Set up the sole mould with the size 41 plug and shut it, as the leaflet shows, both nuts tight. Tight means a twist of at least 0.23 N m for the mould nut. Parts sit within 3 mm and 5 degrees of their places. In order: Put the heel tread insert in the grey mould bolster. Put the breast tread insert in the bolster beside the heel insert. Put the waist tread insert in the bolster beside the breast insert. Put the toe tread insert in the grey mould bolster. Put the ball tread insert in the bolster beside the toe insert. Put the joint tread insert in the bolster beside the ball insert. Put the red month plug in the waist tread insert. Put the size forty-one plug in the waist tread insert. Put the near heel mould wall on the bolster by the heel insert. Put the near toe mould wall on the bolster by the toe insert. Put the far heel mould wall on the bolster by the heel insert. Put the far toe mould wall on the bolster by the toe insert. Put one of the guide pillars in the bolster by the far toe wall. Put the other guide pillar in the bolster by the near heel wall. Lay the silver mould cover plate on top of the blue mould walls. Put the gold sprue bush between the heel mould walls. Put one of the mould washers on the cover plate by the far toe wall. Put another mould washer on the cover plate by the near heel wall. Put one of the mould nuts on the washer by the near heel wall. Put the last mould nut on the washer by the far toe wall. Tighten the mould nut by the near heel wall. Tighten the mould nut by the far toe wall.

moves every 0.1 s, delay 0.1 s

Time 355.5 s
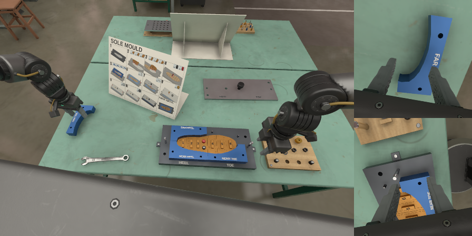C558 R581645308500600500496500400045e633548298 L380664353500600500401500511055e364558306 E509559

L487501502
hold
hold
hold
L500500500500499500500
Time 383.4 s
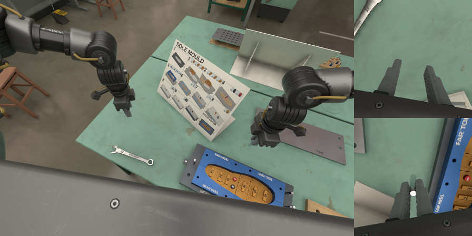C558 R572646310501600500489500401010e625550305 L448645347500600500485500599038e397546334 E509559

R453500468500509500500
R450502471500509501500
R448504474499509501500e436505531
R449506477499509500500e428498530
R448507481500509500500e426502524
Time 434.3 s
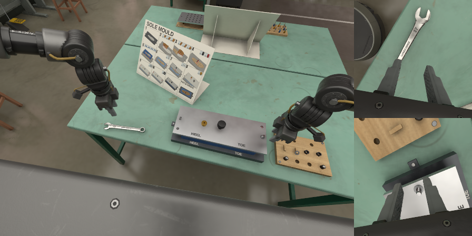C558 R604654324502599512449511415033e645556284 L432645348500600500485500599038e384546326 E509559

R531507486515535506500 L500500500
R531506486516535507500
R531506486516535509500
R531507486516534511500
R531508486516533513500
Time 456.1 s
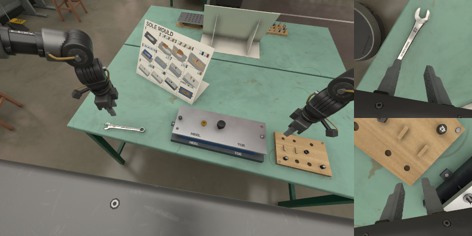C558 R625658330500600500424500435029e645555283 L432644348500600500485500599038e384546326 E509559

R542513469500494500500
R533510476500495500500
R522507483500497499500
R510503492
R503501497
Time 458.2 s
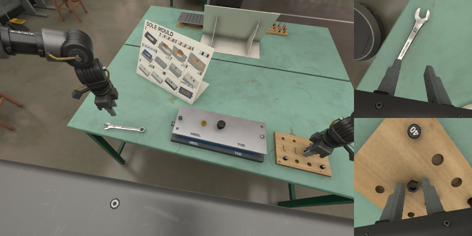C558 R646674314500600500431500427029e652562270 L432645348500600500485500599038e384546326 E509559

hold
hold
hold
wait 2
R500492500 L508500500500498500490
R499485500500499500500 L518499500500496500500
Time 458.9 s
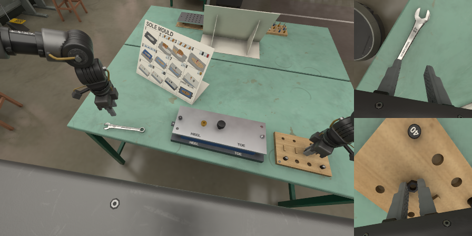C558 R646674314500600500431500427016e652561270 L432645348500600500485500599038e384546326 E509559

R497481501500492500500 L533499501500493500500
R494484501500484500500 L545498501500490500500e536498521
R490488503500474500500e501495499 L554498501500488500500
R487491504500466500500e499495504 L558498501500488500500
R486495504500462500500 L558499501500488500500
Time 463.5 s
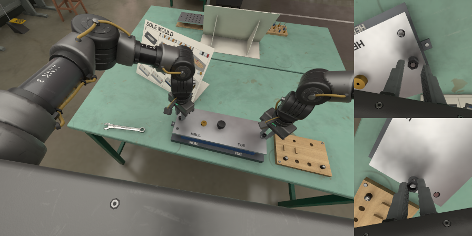C558 R595659327500600500445500583016e633551298 L504659348500600500434500575028e451562341 E509559

R500500500 L500507500
L500503499
hold
L499499500500501500472
hold
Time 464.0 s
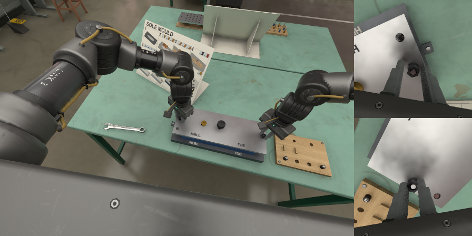C558 R595659327500600500445500583016e633551298 L504661348500600500434500575028e451564341 E509559

L500500500
hold
hold
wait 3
R500502500
R500504500
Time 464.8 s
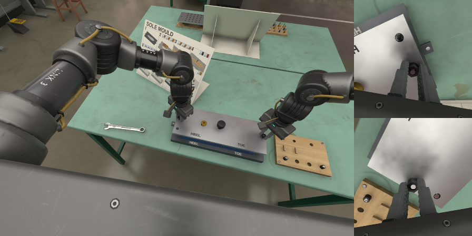C558 R595659327500600500445500583016e633551298 L504661348500600500435500576016e451564341 E509559

hold
hold
R500501499500522500500
R500501499500545500500 L500500500500503500500
R500501499500558500500 L500500500500521500500
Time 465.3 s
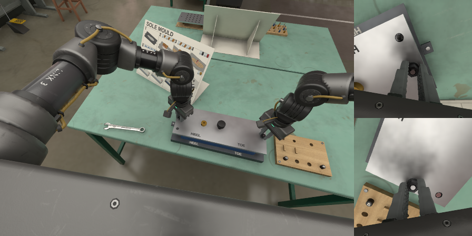C558 R595660327500600500470500595016e633553297 L504661348500600500436500577016e451563341 E509559

R500501499500559500500 L500500500500542500500e506487501
R500501499500559500500 L500500500500554500500
R500501499500559500500e502508497 L501500499500557500500
R500501499500560500500 L501500499500557500500
R500501499500559500500 L501500499500556500500
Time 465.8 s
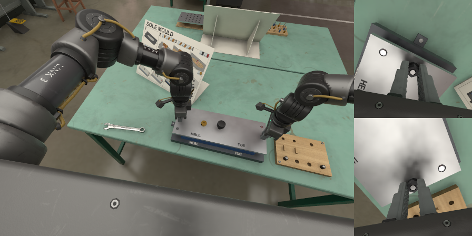C558 R595660327500600500565500576016e635557295 L504661349500600500516500599016e454557341 E509559

R500501499500560500500 L501500499500557500500e511484499
R500501499500559500500e501506498 L501500498500558500500
R500501499500559500500 L500500498501558500500e507492500
R500501499500559500500 L500500498500557500500e501500500
R500501499500559500500 L500500497500556500500e500500500
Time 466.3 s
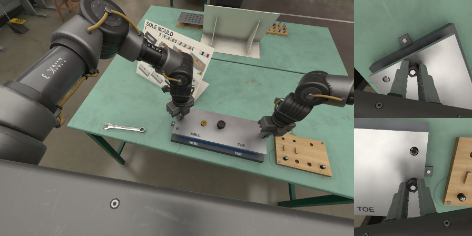C558 R595660327500600500600500495016e636559294 L504661349500600500587500549016e457551341 E509559

R500501499500560500500 L500500497500557500500e498502500
R500501499500559500500 L500500497500557500500
R500501499500560500500 L499500497499558500500e499500500
R500501499500559500500 L499500497500557501500e500500499
R499501499500559500500 L499500497500557501500e501500499
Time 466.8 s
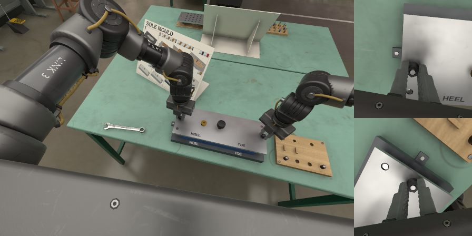C558 R595659327500600500538500408016e637564292 L504661349500600500584500446016e457551341 E509559

R499501499500560500500 L498499497500557501500e499501500
R499500499500560500500 L498499498499557501500e499502500
R499500499500559500500 L498499498499557501500e498502500
R499500499500558500500e499498502 L498499498500557501500e500500500
R499500499500559500500 L498499498500557500500e501500501
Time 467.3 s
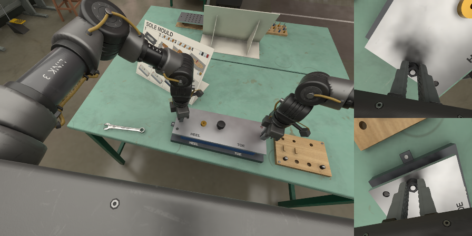C558 R595660327500600500450500414016e637567291 L504661348500600500511500401016e457552341 E509559

R499500499500559500500 L497499499500557501500e502498500
R499500499500558500500e499501500 L497499499500556501500e499499501
R499500499500559500500e499498502 L498499499500557501500
R499500499500558500500 L498499500500556501500e506493499
R499500499500555500510e500504499 L498499500500553500510
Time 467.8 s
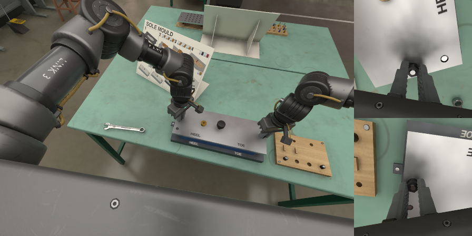C558 R595659327500600500400500508016e637566291 L504661348500600500417500444016e459550341 E509559

R499500499500536500500 L498499500500535500500
R499500500500515500500
hold
hold
R501502500 L500500500500500500500
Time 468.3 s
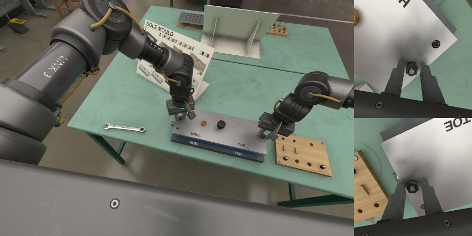C558 R595660327500600500408500539026e637567291 L504661348500600500404500472026e460548340 E509559

R500504500500496500500 L500500500500497500500
R500503499500478500500 L500500500500478500500
R499501500500457500500 L500500500500457500500
R500499500500445500500 L500500500500445500500
R500499500500442500500e499490504 L500500500500442500500
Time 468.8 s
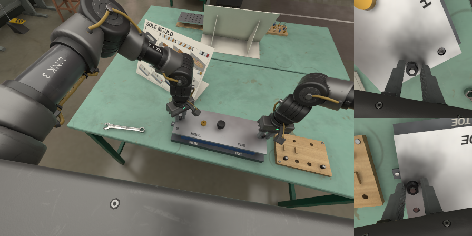C558 R595661327500600500400500501026e637567291 L504661348500600500421500438026e458550341 E509559

R500500500500442500500 L500500500500442500500
R500500500500442500500 L499500500500442500500
R500500500500443500500 L500500500500442500500
R500499500500443500500 L500500500500443500500
R499500500500443500500e497491505 L500500500500443500500
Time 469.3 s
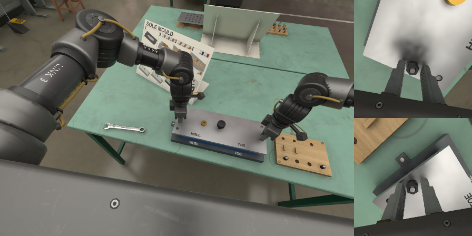C558 R595661327500600500454500411026e636563293 L504661348500600500521500402026e452560341 E509559

R499500500500442500500 L500500500500443500500
R500500500500442500500 L500500499500442500500
R500500499500442500500 L499500499500442500500
R500500499500442500500e498490504 L500500500500442500500
R500499500500442500500 L500501500500442500500e499505499
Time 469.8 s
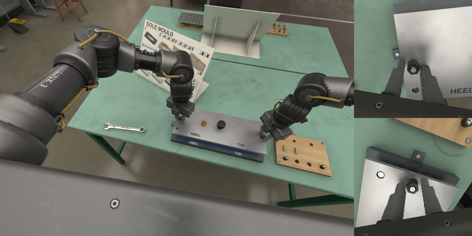C558 R595661326500600500551500414026e635559295 L504661348500600500594500465026e449568340 E509559

R500499500500442500500 L500500500500442500500e501500500
R500499500500442500500 L500499500500442500500e502495501
R500500499500442500500 L500500499499442500500
R500499500500442500500 L500500500500442500500e501499500
R500500500500442500500 L499500500500442500500
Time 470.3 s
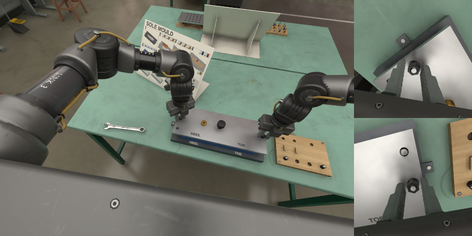C558 R595661326500600500600500496026e633554297 L504661348500600500580500560026e449568340 E509559

R500500501500441500500e500501500 L500500500500442500500e501497500
R500500500500442500500 L500500500499442500500
R500500499500442500500e501503499 L501499500500442500500e501498500
R500500500500442500500 L500500499500442500500e500500500
R500500500500443500500e500499500 L499500500500443500500e501496501
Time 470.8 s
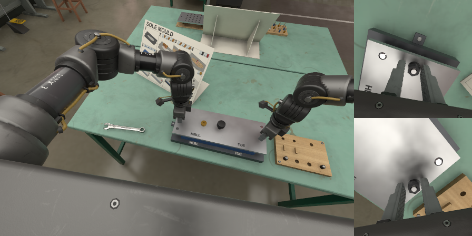C558 R595661326500600500556500583026e633554297 L504661348500600500492500600026e449568340 E509559

R500500500500442500500e501501499 L499500500500442500500e501499500
R500500500500446500500e502503498 L500500500500446500500e501498500
R500500500500464500500 L501500500500464500500
R500500500500485500500 L500500500500484500500
hold
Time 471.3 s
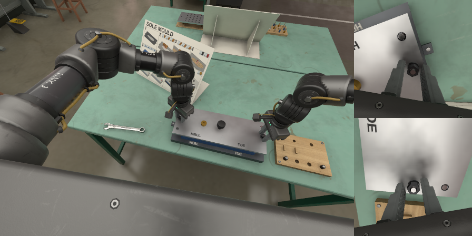C558 R595661327500600500488500599026e633555297 L504661348500600500429500570026e450567340 E509559

R500499500500500500474 L499500500500500500474
hold
hold
hold
hold
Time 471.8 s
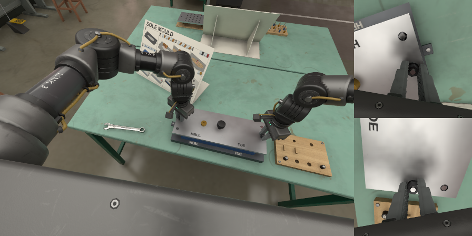C558 R595661327500600500488500599016e633555297 L504661348500600500428500569016e449568340 E509559

hold
R500500499500523500500 L500500500500522500500
R500500499500545500500 L500500500500545500500e504487502
R500500499500557500500 L500500500500557500500
R500500499500558500500 L500500500500557500500
R500500499500559500500 L500500499500557500500
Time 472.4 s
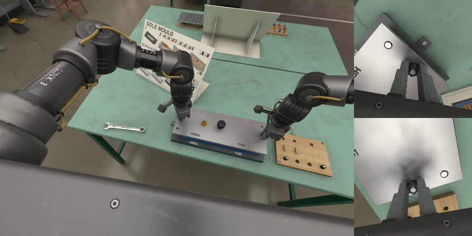C558 R595661327500600500553500585016e635558295 L504661348500600500488500599016e451562341 E509559

R500500499500559500500 L500500499500558500500e509485501
R499500499500559500500 L500500499500558500500
R499500498500559500500e502505497 L500499498500558500500
R499500498500559500500 L500499498500558500500
R499500498500559500500 L500499498500558500500e512482499
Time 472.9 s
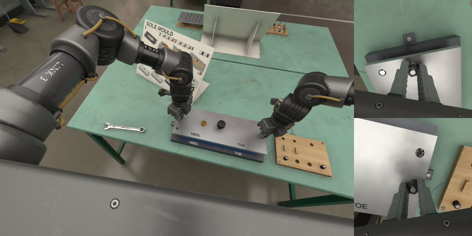C558 R595661327500600500600500509016e636561294 L504661349500600500570500571016e454556341 E509559

R499500498500559500500 L500499498500558500500
R499500498500559500500 L500499497500558500500e507493500
R499500498500558500500 L500499497500558500500e499502500
R499500498500559500500 L499499497500558500500e500502501
R498500498500558500500 L499499497500558500500e499501500
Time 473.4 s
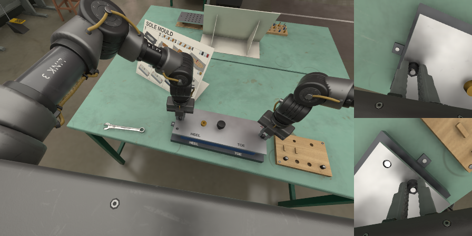C558 R595661326500600500552500415016e637565291 L504661348500600500595500470016e457552340 E509559

R498500498500558500500 L499499497500558500500e498501500
R498500499500558500500 L499499497500557500500
R498500499500558500500e500504499 L498499498500558500500e501499500
R498500499500558500500e499497502 L498499498500558500500e500500500
R498500499500558500500 L498499498500557500500e498500500
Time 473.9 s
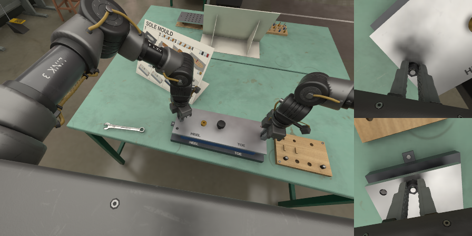C558 R595661327500600500465500406016e637568291 L504661349500600500535500406016e458551341 E509559

R498500499500559500500 L498499498500558501500e501501500
R498499499500558500500e499501500 L498499499500558501500e498501501
R499499499500558500500e499496502 L498499499500558500500e499500500
R499499499500558500500 L498499499500557500500
R499499500500559500500 L498499499500558500500
